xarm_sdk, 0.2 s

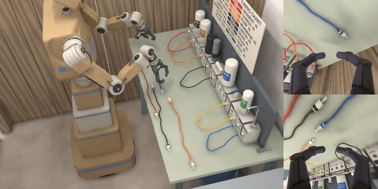R 505 -209 94, 40 -15 -90, 62 78 14, 26, tips 0 -21 130, 0 21 131. L 505 204 92, 40 15 -90, -61 78 -14, 26, tips 0 22 130, 0 -21 130. Base. Camera 184 -1491 1428, 9 66 -74, 98 -20 -7
right.set_servo_cartesian([505.0, -208.7, 93.6, 171.4, 23.8, 138.0])
right.set_gripper_position(174)
right.move_thumb(0.0, -21.4, 129.8)
right.move_index(0.0, 21.0, 131.2)
left.set_servo_cartesian([504.7, 203.6, 92.2, -171.0, 24.1, -138.2])
left.set_gripper_position(177)
left.move_thumb(0.0, 21.9, 129.5)
left.move_index(0.0, -20.9, 130.4)
base.move(0.0, 0.0, 0.0)

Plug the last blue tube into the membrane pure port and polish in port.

right.set_servo_cartesian([500.8, -210.4, 87.0, 171.1, 23.6, 128.5])
right.set_gripper_position(176)
right.move_thumb(0.0, -21.4, 130.2)
right.move_index(0.0, 21.2, 131.1)
left.set_servo_cartesian([500.4, 207.3, 85.5, -171.1, 24.0, -128.9])
left.set_gripper_position(174)
left.move_index(0.0, -21.2, 130.3)
base.move(-0.1, 0.0, 0.0)
